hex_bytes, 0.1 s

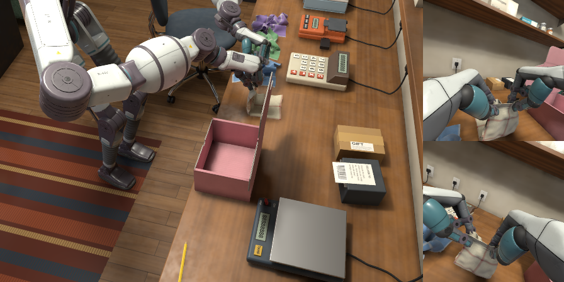R 149 870 1029, 33 94 10, 92 -31 -23, 0, tips 16 46 152, 27 61 154, 9 56 78. L 162 869 1101, 1 64 -76, -91 31 26, 0, tips 21 -47 154, 25 -65 155, 9 -56 79. Base. Camera 1743, 0 75 66, 100 0 0

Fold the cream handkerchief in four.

80582E81E8377F3804FF28008008008008008008008008007DF7D280D7D48027DBFFF800800800800800800800800800800800800
